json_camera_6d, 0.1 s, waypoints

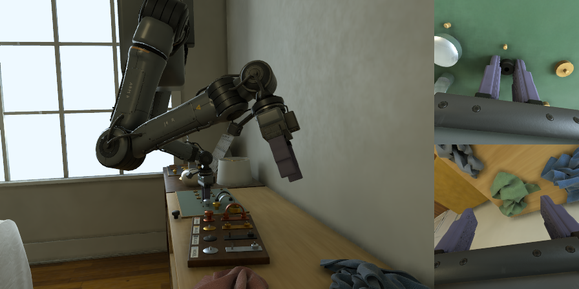R 145 55 661, 27 92 -28, 34 18 92, 94. L -54 271 1653, 3 99 10, -36 -8 93, 22. Base. Camera 448, -3 -100 -9
{"right": {"position": [0.145, 0.055, 0.661], "rotation": [-0.899, 0.347, 0.266, 0.342, 0.179, 0.922], "gripper": 0.094}, "left": {"position": [-0.054, 0.271, 1.653], "rotation": [-0.934, 0.059, -0.354, -0.358, -0.082, 0.930], "gripper": 0.022}, "base": [0.000, 0.000, 0.000]}

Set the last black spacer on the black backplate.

{"right": {"position": [0.145, 0.055, 0.661], "rotation": [-0.899, 0.347, 0.268, 0.342, 0.173, 0.924], "gripper": 0.094}, "left": {"position": [-0.054, 0.271, 1.653], "rotation": [-0.933, 0.064, -0.354, -0.358, -0.075, 0.931], "gripper": 0.000}, "base": [0.000, 0.000, 0.000]}
